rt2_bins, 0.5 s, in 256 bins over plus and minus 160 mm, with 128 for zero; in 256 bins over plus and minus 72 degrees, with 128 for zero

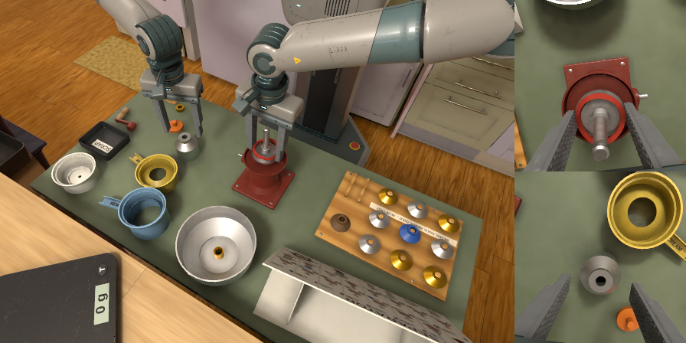R 562 -172 92, 0 0 -100, 35 -94 0, 76. L 540 60 132, 0 0 -100, 1 -100 0, 61. Base. Camera 970 275 716, -51 -28 -82, -50 87 2

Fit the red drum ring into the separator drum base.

0 128 128 128 128 128 128 103 128 128 128 128 128 128 104 128 128 128
